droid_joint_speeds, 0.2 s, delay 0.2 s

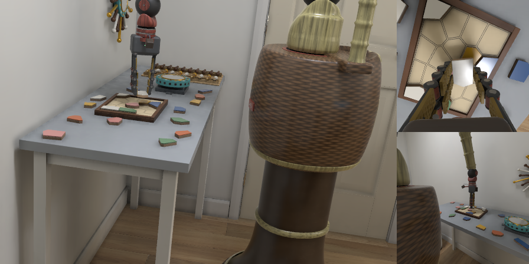R joints 18 34 26 98 1 22 60, 545 -166 74, 0 1 -100, -98 -18 0, 36. Torso joints 309. Base. Camera 601 1467 457, -15 -94 -30, -99 13 10

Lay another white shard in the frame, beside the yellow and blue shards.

[0.17, 0.12, 0.00, -0.12, -0.09, 0.00, 0.62, 0.75, 0.000, 0.000, 0.000, 0.00]
